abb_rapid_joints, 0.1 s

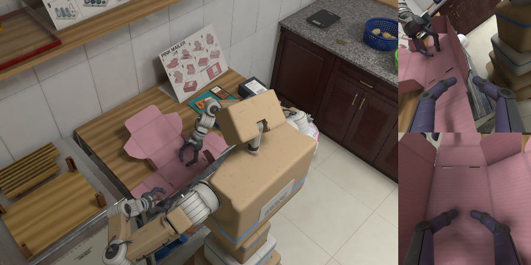R joints 63 19 -72 80 -63 -4 140, 406 -13 17, -1 60 -80, 100 -2 -2, 22, tips 0 -21 145, 0 18 145. L joints 29 64 -49 112 -48 15 92, 306 191 33, 7 -81 -59, -85 26 -46, 30, tips 0 24 146, 0 -23 147. Torso joints 523. Base. Camera -455 704 1484, 48 -46 -75, -69 -73 0
T_ROB_R: MoveAbsJ [63.0,19.4,-71.6,80.5,-63.1,-4.1,140.5], vmax, fine, tool0;
T_ROB_R: g_MoveTo 22.4;
T_ROB_R: Set_thumb [0.0,-20.8,144.8];
T_ROB_R: Set_index [0.0,18.2,144.6];
T_ROB_L: MoveAbsJ [28.7,63.7,-49.2,111.5,-48.0,14.9,92.3], vmax, fine, tool0;
T_ROB_L: g_MoveTo 29.8;
T_ROB_L: Set_thumb [0.0,23.5,145.9];
T_ROB_L: Set_index [0.0,-22.8,146.8];
Set_torso [522.6];
Set_base [0.0,0.0,0.0];

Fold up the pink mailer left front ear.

T_ROB_R: MoveAbsJ [62.4,19.0,-72.1,79.6,-62.6,-4.3,139.8], vmax, fine, tool0;
T_ROB_R: g_MoveTo 28.4;
T_ROB_R: Set_thumb [0.0,-22.7,145.8];
T_ROB_R: Set_index [0.0,22.2,146.7];
T_ROB_L: MoveAbsJ [29.0,62.0,-49.4,112.8,-47.9,12.5,93.0], vmax, fine, tool0;
T_ROB_L: g_MoveTo 30.2;
T_ROB_L: Set_thumb [0.0,23.8,146.0];
T_ROB_L: Set_index [0.0,-23.5,146.1];
Set_base [0.2,0.1,0.0];
